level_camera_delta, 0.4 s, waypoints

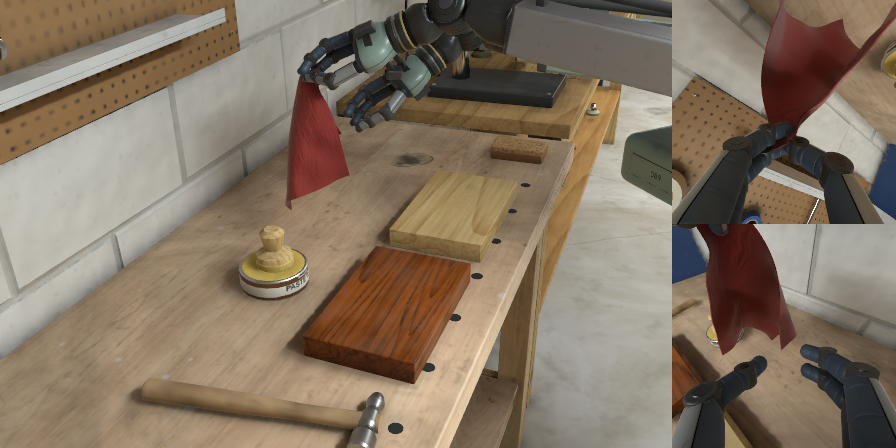R 18 433 1207, -80 56 -21, -27 -1 96, 36, tips 0 -27 145, 12 26 147, -12 26 147. L -58 324 1123, -89 41 19, 1 46 -89, 0, tips 0 2 144, 12 0 147, -12 -2 146. Camera 615, -2 47 88, 100 5 0

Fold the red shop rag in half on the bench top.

R455520486500500500499t500500500i500500500m500500500 L500500500t500488493i500511494m500510495
